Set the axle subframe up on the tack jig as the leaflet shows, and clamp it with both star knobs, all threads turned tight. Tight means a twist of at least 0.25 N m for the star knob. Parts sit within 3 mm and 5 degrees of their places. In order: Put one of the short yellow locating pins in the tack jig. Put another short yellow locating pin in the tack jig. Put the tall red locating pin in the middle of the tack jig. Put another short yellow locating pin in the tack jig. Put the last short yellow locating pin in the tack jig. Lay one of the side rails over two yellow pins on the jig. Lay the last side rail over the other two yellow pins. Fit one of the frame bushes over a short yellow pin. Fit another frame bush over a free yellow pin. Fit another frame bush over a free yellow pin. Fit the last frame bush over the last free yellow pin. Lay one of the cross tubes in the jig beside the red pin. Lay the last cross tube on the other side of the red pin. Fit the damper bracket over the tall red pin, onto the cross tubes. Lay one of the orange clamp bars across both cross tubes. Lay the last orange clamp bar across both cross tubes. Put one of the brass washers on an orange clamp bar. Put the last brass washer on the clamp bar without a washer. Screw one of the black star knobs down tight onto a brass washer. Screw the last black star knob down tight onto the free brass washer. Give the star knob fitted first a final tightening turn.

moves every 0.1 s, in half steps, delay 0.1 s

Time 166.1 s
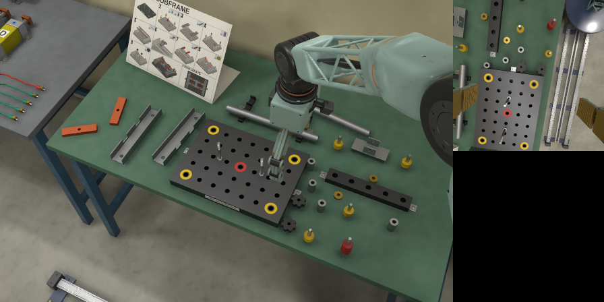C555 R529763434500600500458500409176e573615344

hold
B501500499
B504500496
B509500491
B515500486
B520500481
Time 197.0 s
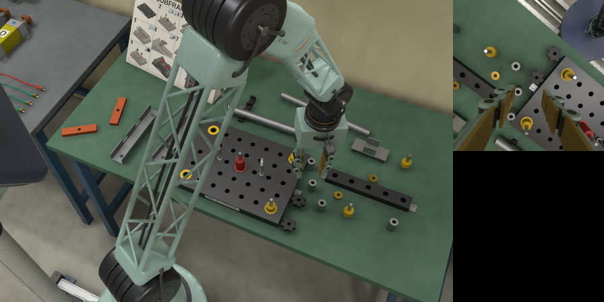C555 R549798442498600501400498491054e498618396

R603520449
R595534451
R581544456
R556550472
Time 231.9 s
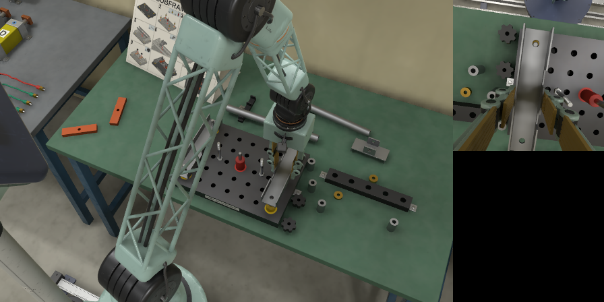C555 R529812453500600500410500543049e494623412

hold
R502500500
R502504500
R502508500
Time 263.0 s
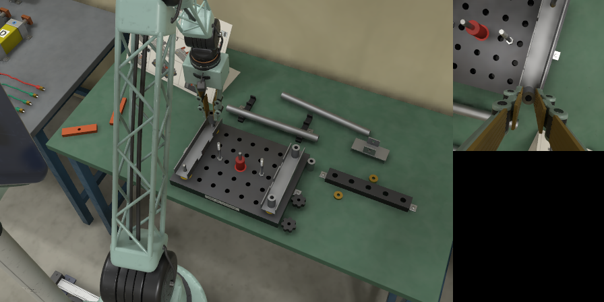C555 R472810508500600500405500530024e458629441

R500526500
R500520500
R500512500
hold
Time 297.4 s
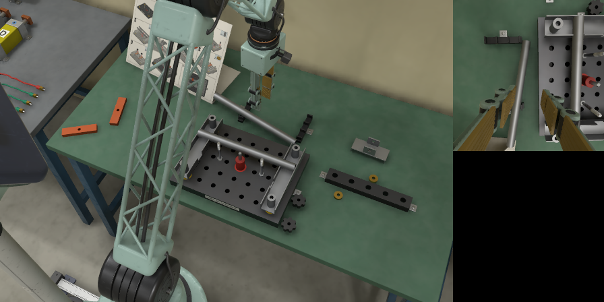C555 R513796511499600498443498418051e478629434

R506506522506502498500
hold
hold
hold
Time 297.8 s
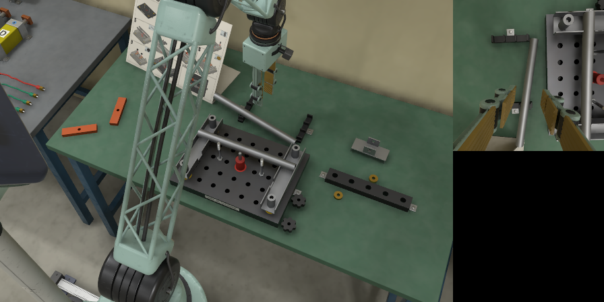C555 R515797515500600500442500419051e479631437

R500516500502500502500
R500536500502500504500
R500558500502500506500
R500570500504500506500
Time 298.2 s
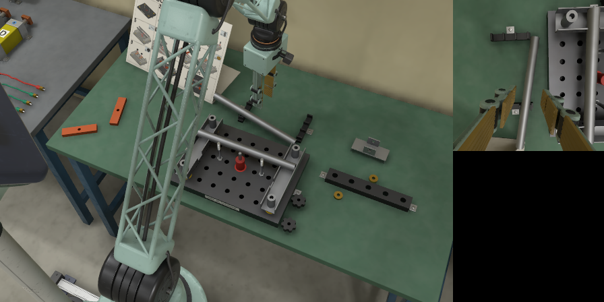C555 R515802516498600501442500419051e481633438

R502578500506500506500
R502578498506500506500
R500576498
R500572500
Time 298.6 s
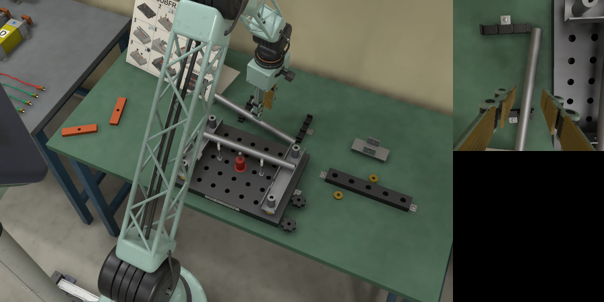C555 R515820515494600504442500419051e488642447

R500560502
R500544500
R498530498
R500524500
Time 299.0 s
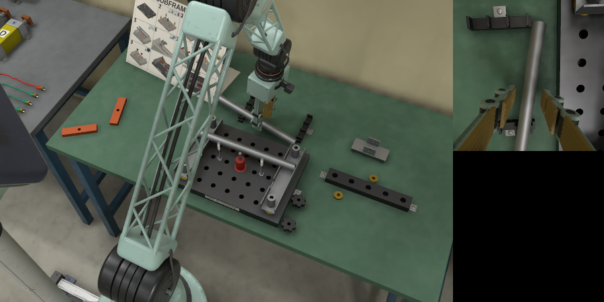C555 R515831515494600504442500419051e491648453

R500514500
hold
hold
R500500500500500500464
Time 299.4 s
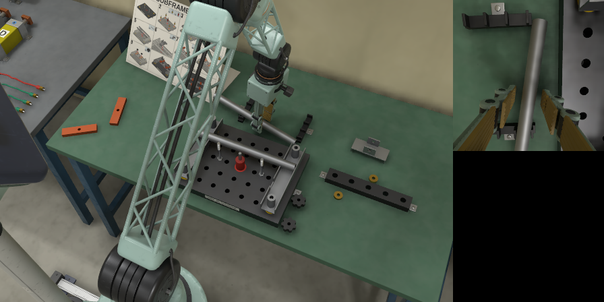C555 R515833515494600504442500419051e491649454

hold
hold
hold
hold
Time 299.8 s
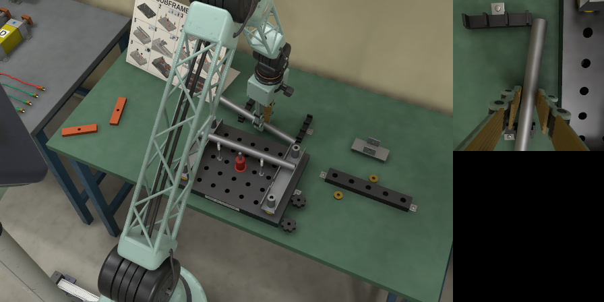C555 R515833515494600504442500419027e491649454

hold
hold
hold
R500480502
R500458500
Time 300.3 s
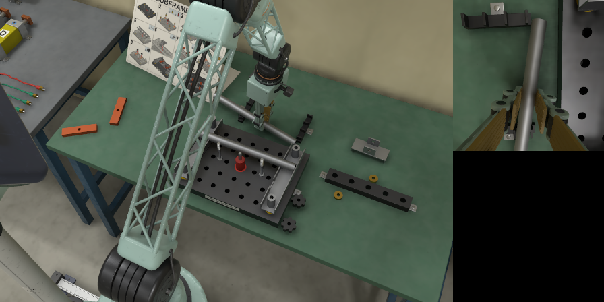C555 R515833515494600504442500419026e491649454

R500426496
R497406490
R494398476
R489402463498498502500
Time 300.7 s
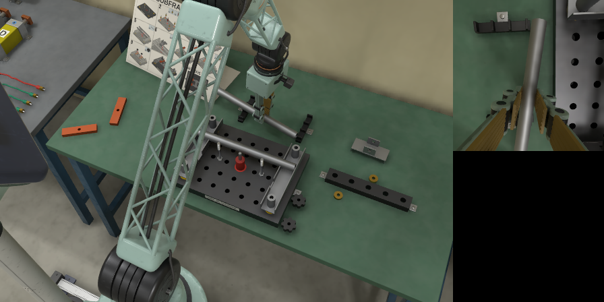C555 R514819514495600505442501419026e487641446

R484414443498494500500
R481426429498492500500
R476444415496492498500
R475460405494492498500
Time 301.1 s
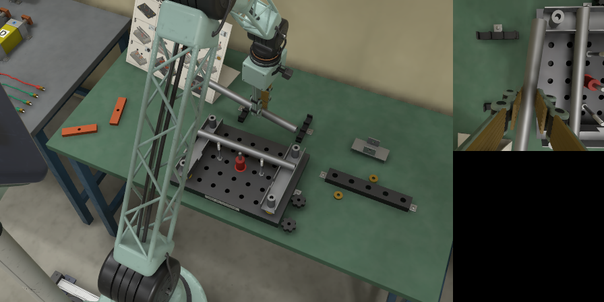C555 R511801503496600505445502417026e480628430

R473476402494492498500
R473486398496492500500
R471494398496492500500
R473500398494490498500
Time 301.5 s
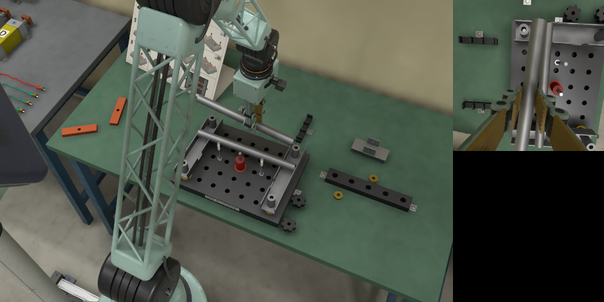C555 R505796480498600504451502413026e473616412

R473514400494490498500
R473528408494492498500
R481552433496494500500
R489570461
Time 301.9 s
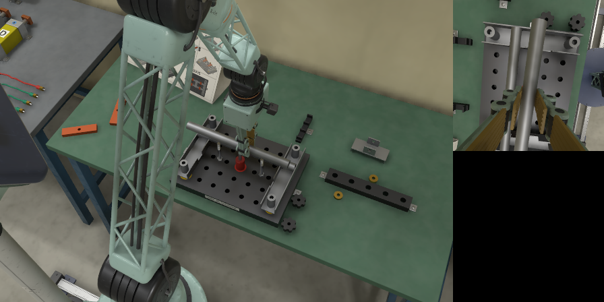C555 R500799462501600502456502410026e471613406

R497566484
R497546492
R498518498
R500504500500500500500
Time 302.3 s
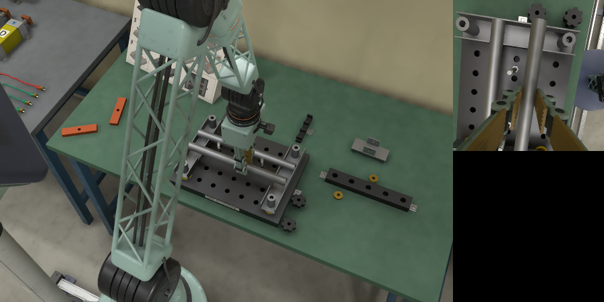C555 R498813456500600500458500409026e477619417

hold
hold
R500498498498500498500
R502500498498498494500
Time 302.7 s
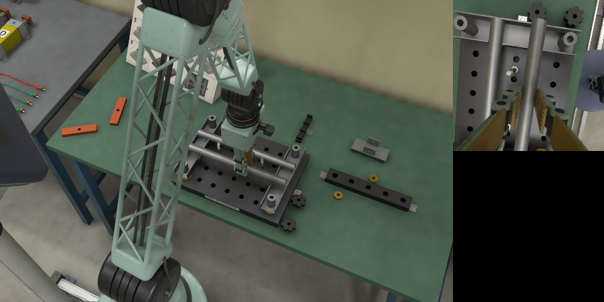C555 R499813456500600500458500409026e477619417

R502506500498498494500
R500510502
R496508502
R492504503
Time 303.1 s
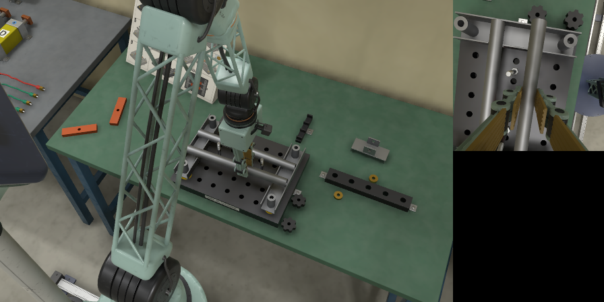C555 R499815457504600498458500409026e476621420

R494506500
R498512500502500502500
R498516500502500504500
R498516500500500506500
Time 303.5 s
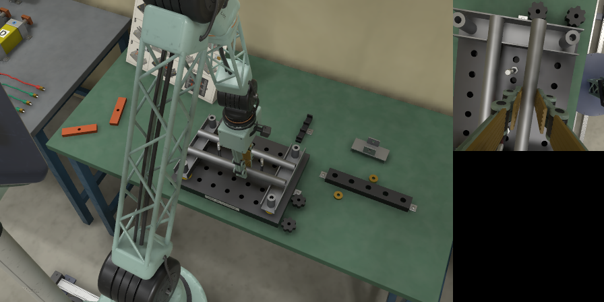C555 R498817457503600499458501409026e477621421

R498514500500500504500
R500510500
R498504500
hold
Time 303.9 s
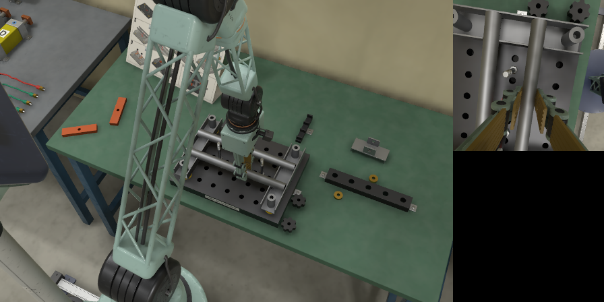C555 R498820457501600500458500409026e480623423

hold
R498504500500498498512
hold
hold
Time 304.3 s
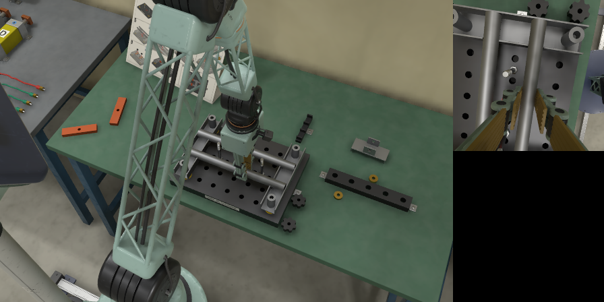C555 R498820457501600500458500409026e479623423

hold
hold
R500500500
hold
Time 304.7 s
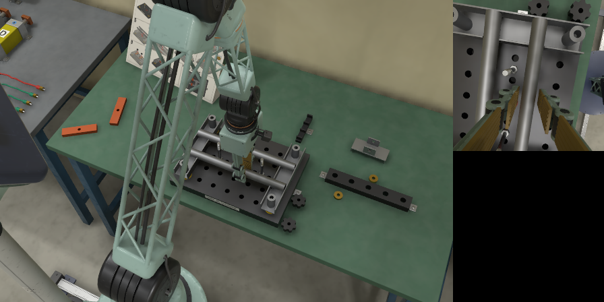C555 R498820457502600500458500409038e479624424

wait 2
R500480500
R502456502
R512430503
R526420506498502502530
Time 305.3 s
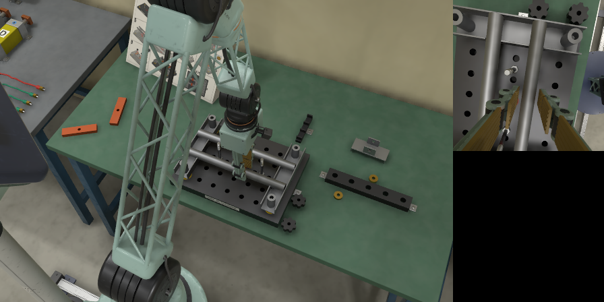C555 R498816457502600500458501409038e477621420

R551424514
R576440523
R594462527
R600476527
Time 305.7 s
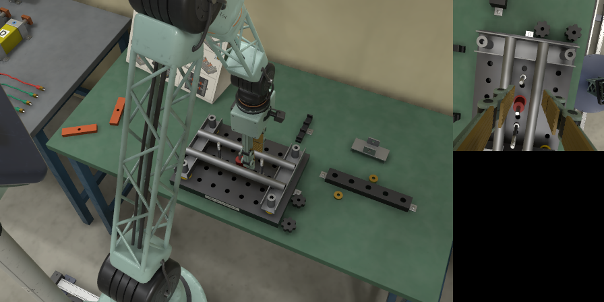C555 R508800460501600500458500409063e476615408

R604490531500502498500
R606494531
R606498531
R604498529
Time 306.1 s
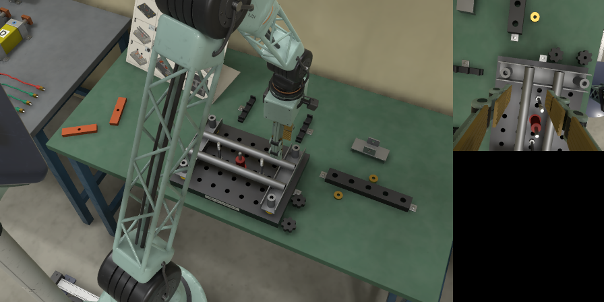C555 R532796467499600499457499410068e489620410

R604502531502502496500
R606502529
R606504531
R604504531
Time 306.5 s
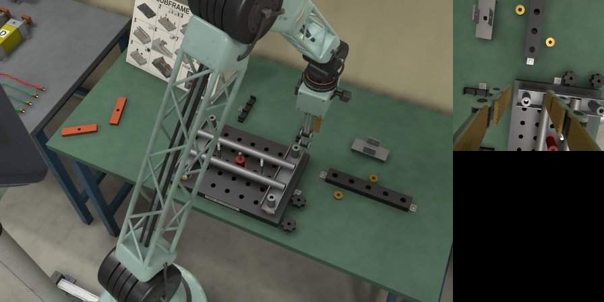C555 R551796472499600499456499410068e498625413

R604508531502502496500
R606512529
R606518529
R602524529502502498500
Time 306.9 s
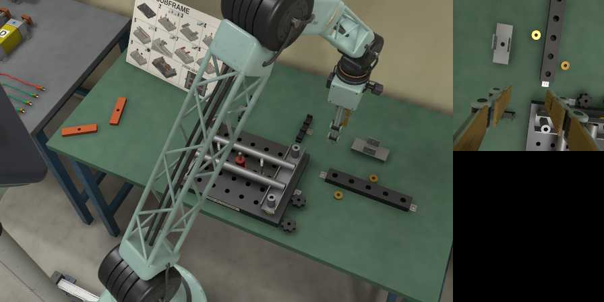C555 R576798479499600499456499410068e515636419

R600532529
R596544527
R582556524
R565568517
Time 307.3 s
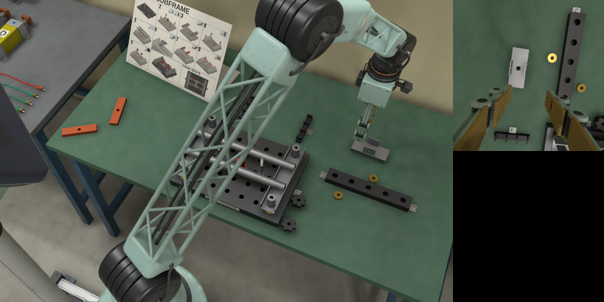C555 R594803485498600499455498411068e526647424

R539562511
R518548505
R504526502
hold
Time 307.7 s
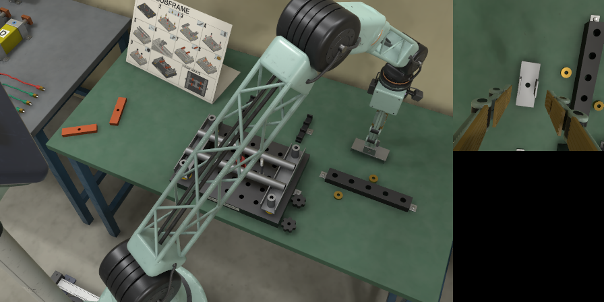C555 R603815487498600499455498411068e535657428

hold
hold
R502520500
R504538500500502500500
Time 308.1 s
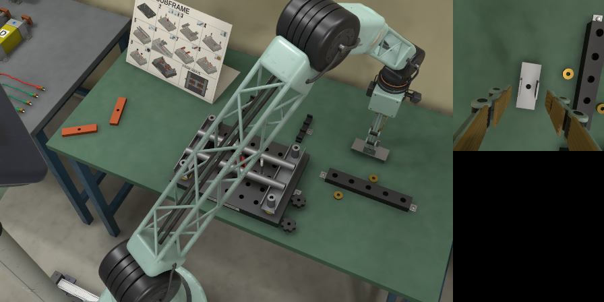C555 R604816487500600500455500411068e534657428

R504552500
R502548500
R500538500
R500532500
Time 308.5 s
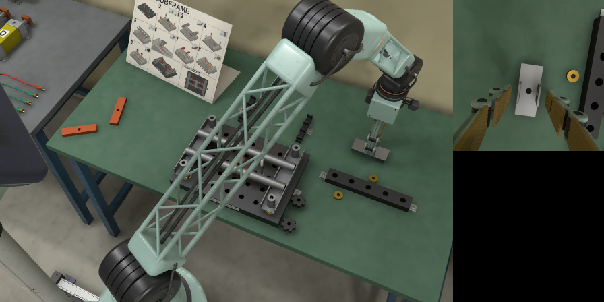C555 R604826487499600500454499411068e538662431

R500516500
hold
hold
R500500500500500498464
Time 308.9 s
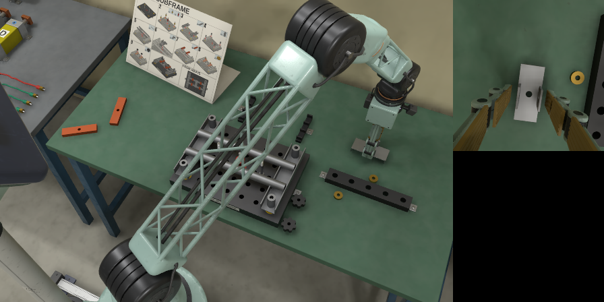C555 R604830487499600500454500411068e539664432

hold
R500500500500500500500
hold
hold
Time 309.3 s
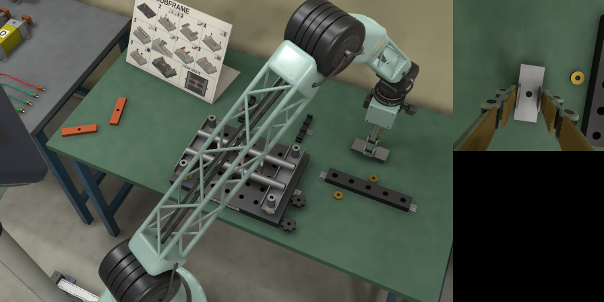C555 R604830487500600500454500411043e539664432

hold
hold
hold
R498480498
R494456498500502500500
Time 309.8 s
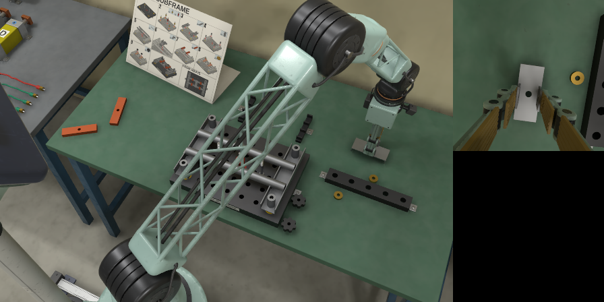C555 R604830487500600500454500411043e539664432

R484428497500506500500
R472412496500512500500
R453408493500518502500
R437416490498526502500
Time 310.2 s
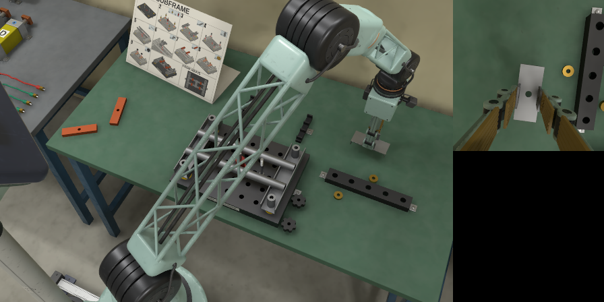C555 R601817487501600501450501413043e533655428

R423434487498532502500
R413444484498534504500
R409454484498534504500
R409464486498536504500
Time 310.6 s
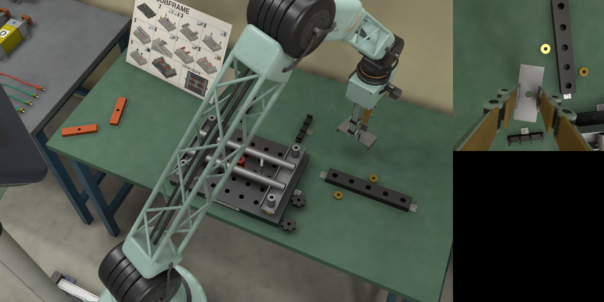C555 R583801484502600501430502429043e515637421

R409474486498536504500
R409480484498536504500
R409484484498536504500
R409488484498538504500
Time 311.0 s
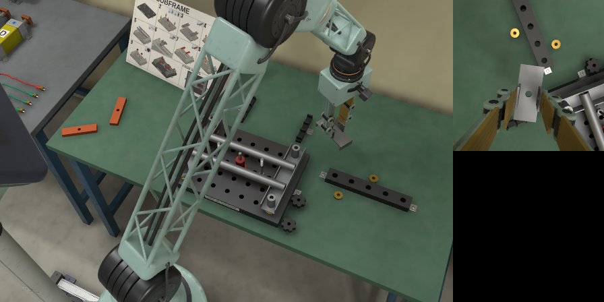C555 R566796481502600501415502447043e505630418

R407492484498538504500
R407494484498536504500
R409496486498536504500
R409498486498536506500
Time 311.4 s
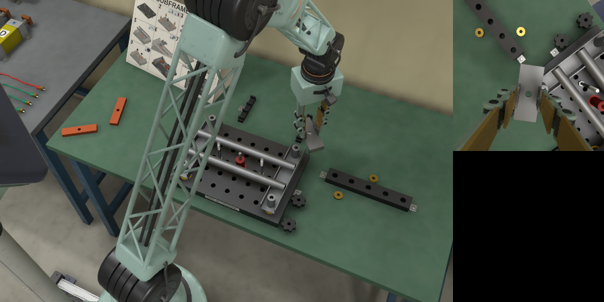C555 R546794478502600501404502472043e494624414

R409498484498536506500
R409500484500536504500
R409502484500536504500
R407504484498536504500
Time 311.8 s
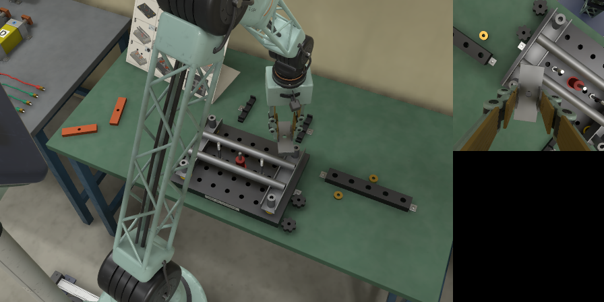C555 R527794475502600501400502499043e483619412

R409508484498536504500
R409514484498536504500
R413524486498534504500
R421530488500532504500
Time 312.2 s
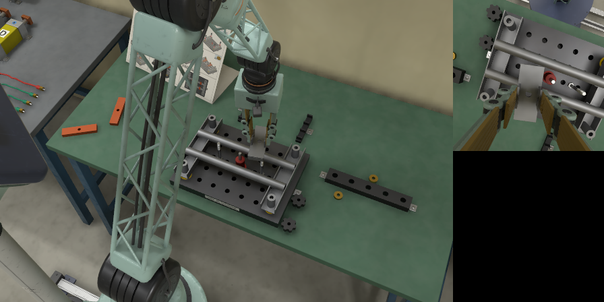C555 R508796471502600501403502526043e473616410

R445534492500522504500
R472532494500512504500
R490520499
hold
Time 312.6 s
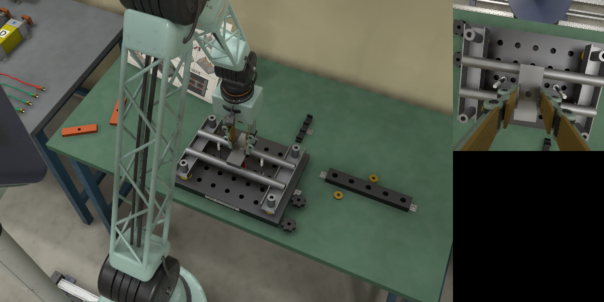C555 R496803469502600501409501542043e470616414

R500498500500500502500
R500500500
hold
hold
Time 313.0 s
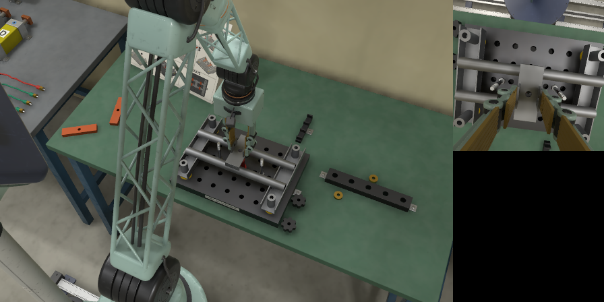C555 R495804469500600500409500542043e471617415

hold
R500502500
R500506500
R500510500
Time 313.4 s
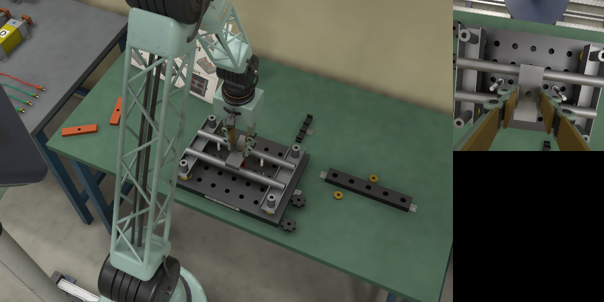C555 R495805469500600500409500542043e471617416

R500510500
R500510500
R500510498
R500518498
